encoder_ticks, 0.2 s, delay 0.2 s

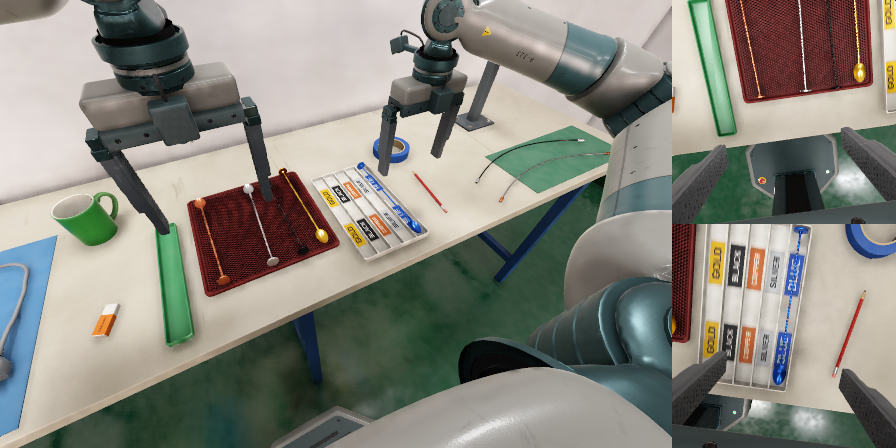R joints 93 68 -75 116 -81 105 -130, 498 -401 161, 0 0 -100, 0 -100 0, 128. L joints 111 16 -81 112 -66 95 -81, 442 -13 245, 0 0 -100, 0 -100 0, 128. Torso joints 643. Camera 125 -37 516, 59 -30 -75, -45 -89 0
3104,2822,1199,3370,1126,3247,563,128,3307,2225,1124,3326,1295,3131,1131,128,643

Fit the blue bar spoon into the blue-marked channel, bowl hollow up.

done
